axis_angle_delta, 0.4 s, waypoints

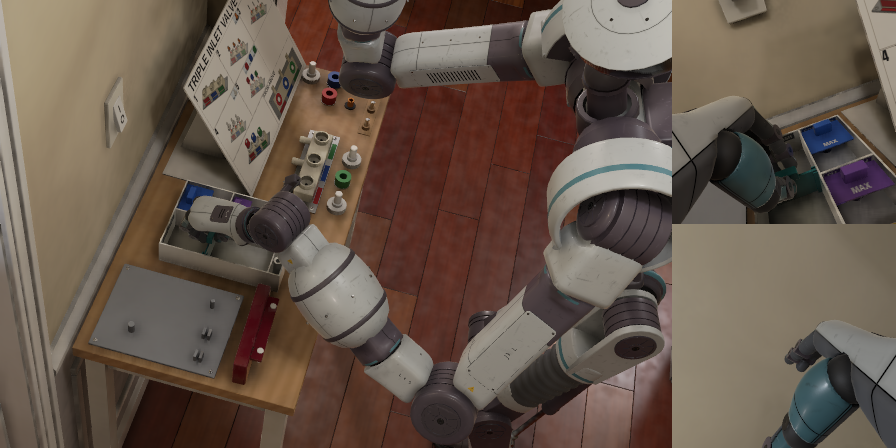R 721 -100 657, 69 72 -9, 72 -69 7, 119, tips 21 -14 152, 30 130 154, 6 130 155. L 709 41 70, 8 -30 -95, -98 14 -12, 6, tips 21 -44 153, 34 -70 154, 9 -70 154. Camera 574 1358 1775, -5 -63 -78, -99 -8 12

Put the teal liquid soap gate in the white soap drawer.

right position: 0.0 0.0 0.0; thumb: 0.0 0.0 0.0
left position: 0.0 0.0 0.2; rotation: 0.68 -0.60 -0.41 0.1; gripper: 0.7; thumb: 0.0 0.1 0.0; index: 0.0 -0.1 0.0; middle: -0.1 -0.1 0.0
